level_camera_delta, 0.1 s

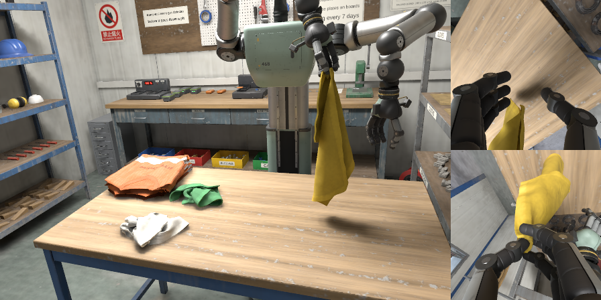R 296 143 1065, 15 85 -51, 55 36 76, 1, tips 0 -4 142, 23 0 143, 0 15 149, -23 0 144. L 497 394 1091, 0 100 0, 32 0 -95, 45, tips 0 32 145, 23 -31 146, 0 -31 147, -23 -31 147. Base. Camera 1449, -3 33 94, 100 8 0

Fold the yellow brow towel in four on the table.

R497513508503502502499t500510495i500499500m500483494r500499499 L500500500500500500499t500499500i500500500r500500500 B500500500
